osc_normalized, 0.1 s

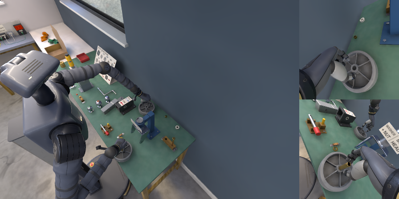R 261 -91 106, 5 4 -100, 71 71 6, 28, tips 16 26 124, 23 69 125, 6 68 125, -10 41 59, -22 40 53. L 634 183 85, 0 0 -100, -82 58 0, 28, tips 15 -17 125, 15 -76 126, 6 -44 74, -10 -40 66, -22 -39 59. Base. Camera 235 -603 1178, 32 57 -76, 86 -50 -2

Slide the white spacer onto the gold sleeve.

[0.000, 0.000, 0.000, 0.000, 0.000, 0.000, 0.32, 0.000, 0.000, 0.000, 0.000, 0.000, 0.000, 0.001, 0.006, 0.000, 0.000, 0.000, 0.000, 0.003, -0.003, 0.010, 0.000, 0.000, 0.000, 0.000, 0.000, 0.000, 0.42, 0.000, 0.000, 0.000, 0.000, 0.000, 0.000, 0.000, 0.000, 0.000, 0.000, 0.000, 0.000, 0.000, 0.000, 0.000, 0.000, 0.000, 0.000]
